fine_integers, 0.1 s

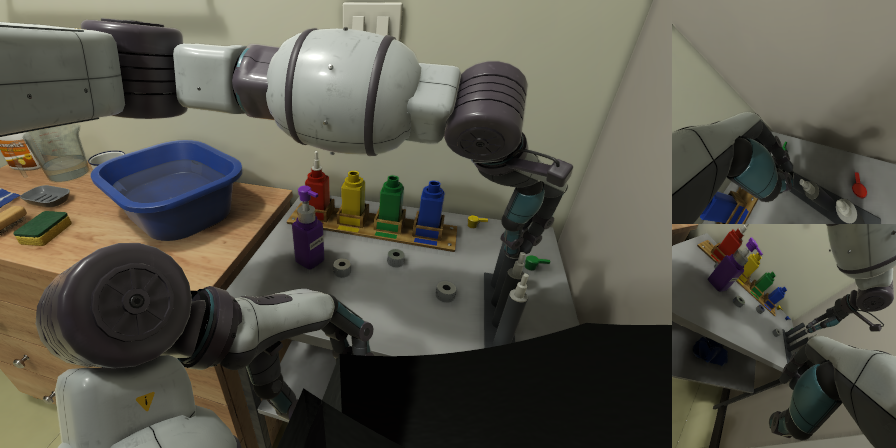R 377 -19 911, 0 -39 -92, 95 -29 12, 50, tips 22 23 154, 30 93 155, 6 93 154. L 707 -188 944, 0 -1 -100, -86 50 -1, 1, tips 22 -45 153, 30 -67 155, 5 -67 155. Base. Camera 163 -145 1306, 74 37 -57, 44 -90 -2
37746,-1880,91064,22716,16359,-3282,4967,2154,2309,15360,2966,9300,15462,593,9332,15424,70718,-18764,94429,15634,-27166,160,77,2169,-4547,15295,3031,-6662,15467,528,-6666,15468,0,0,0

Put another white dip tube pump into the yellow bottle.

37736,-1876,91067,22716,16358,-3282,4991,2161,2312,15365,2965,9245,15469,592,9352,15430,70707,-18760,94490,15634,-27165,157,58,2169,-5199,15144,2919,-6156,15307,587,-6296,15367,-1,-2,2
